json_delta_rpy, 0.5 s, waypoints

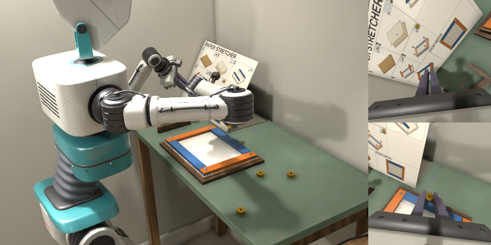R 542 -108 82, 63 11 -77, 18 -98 0, 25. L 575 214 122, 68 11 -72, -55 -57 -61, 6. Base. Camera -365 -1206 771, 49 76 -43, 82 -56 -7

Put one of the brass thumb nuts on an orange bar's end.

{"right": {"position": {"x": -9.1, "y": 104.6, "z": -8.0}, "rotation": {"roll": 0.2, "pitch": -0.2, "yaw": 9.9}, "grip": 0.00}, "left": {"position": {"x": 0.0, "y": 0.1, "z": -0.1}, "grip": 0.06}, "base": {"forward": -0.2, "left": 0.0, "turn_left": 0.0}}
